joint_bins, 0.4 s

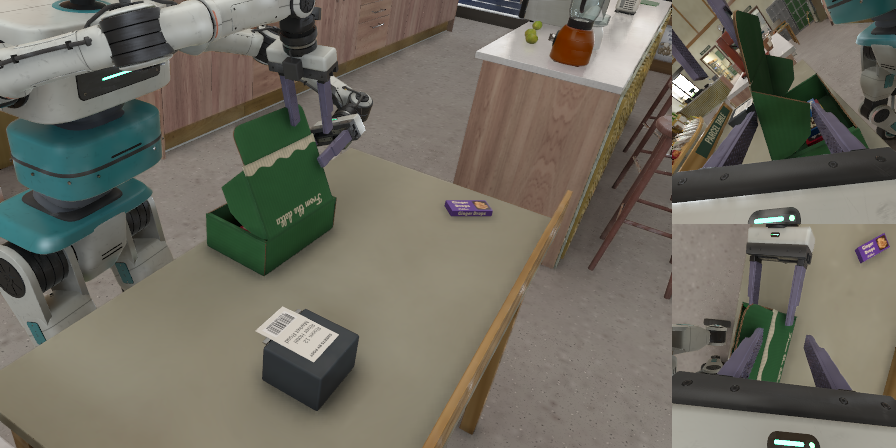R joints 112 -16 -91 59 -69 79 -13, 432 219 1089, 8 27 -96, 100 -3 7, 66. L joints 41 72 -58 82 -22 81 -133, 408 262 972, -3 -97 -22, -88 13 -45, 87. Torso joints 372. Base. Camera 919 -759 1543, -32 78 -54, 89 44 10

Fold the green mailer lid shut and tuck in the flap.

128 128 128 128 128 128 128 132 128 128 128 128 128 128 128 161 128 128 128 128
